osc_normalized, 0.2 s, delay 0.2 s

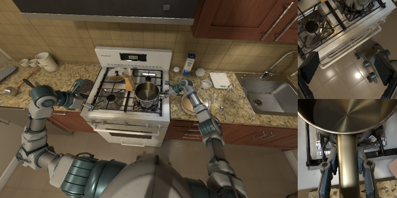R 630 16 119, -1 66 -75, 100 1 0, 31. L 333 379 351, 49 -29 -82, -49 -87 1, 96. Base. Camera 59 18 873, 56 11 -82, 20 -98 0

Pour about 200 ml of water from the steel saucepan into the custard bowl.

[0.000, 0.000, 0.000, 0.000, 0.000, 0.000, 1.00, 0.000, 0.000, 0.000, 0.000, 0.000, 0.000, -1.00, 0.000, 0.000, 0.000]
